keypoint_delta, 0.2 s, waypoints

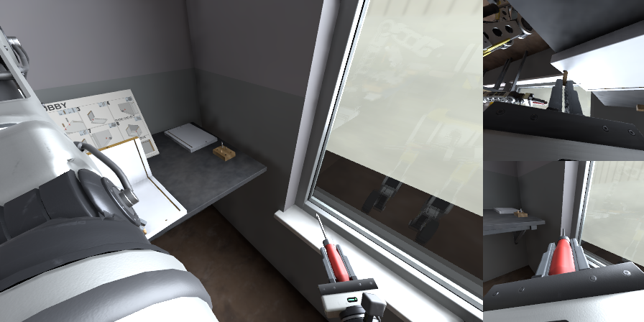R 222 459 257, -1 -3 100, 95 -30 0, 27. L -276 446 325, 68 73 0, 0 0 100, 6. Base. Head 49 36. Camera 1298, 0 58 81, 100 0 0

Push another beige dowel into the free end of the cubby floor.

R500500501509497499490503499 L501495500498502494498502506 B500500500
